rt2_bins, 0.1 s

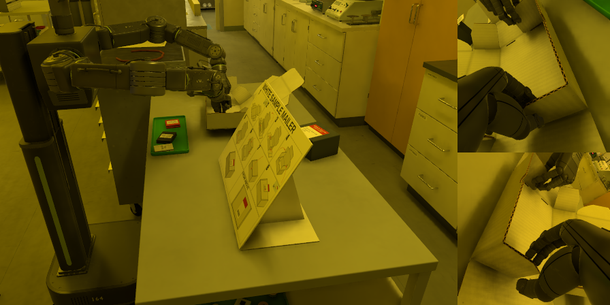R 561 -77 52, 12 -5 -99, 37 93 0, 25, tips 12 20 104, 19 58 105, 5 58 105, -8 33 56, -18 33 50. L 581 150 30, -10 6 -99, -19 98 8, 0, tips 10 -35 103, 20 -41 105, 5 -46 105, -9 -36 47, -18 -36 42. Base. Camera 404 -1365 621, 12 86 -49, 99 -15 -2

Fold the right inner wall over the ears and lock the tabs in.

0 128 128 127 128 128 128 176 128 128 128 128 128 128 128 128 128 128 128 128 128 128 128 128 128 128 128 128 128 255 128 128 128 128 128 128 128 128 128 128 128 128 128 128 128 128 128 128
